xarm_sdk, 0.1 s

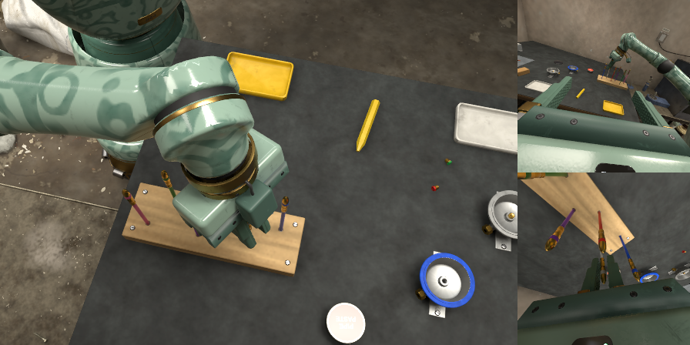R 736 -150 112, 28 5 -96, -18 98 0, 14. L 455 259 241, 67 -74 -10, -74 -67 6, 110. Camera 861 -239 627, -32 24 -92, 60 80 0
right.set_servo_cartesian([736.1, -150.2, 111.6, 179.8, 16.3, -169.7])
right.set_gripper_position(108)
left.set_servo_cartesian([454.8, 258.5, 240.8, 147.9, -83.2, -15.6])
left.set_gripper_position(850)

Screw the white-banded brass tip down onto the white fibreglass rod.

right.set_servo_cartesian([735.2, -147.1, 111.1, 180.2, 16.6, -138.9])
left.set_servo_cartesian([454.9, 258.7, 240.6, 147.9, -83.2, -15.6])
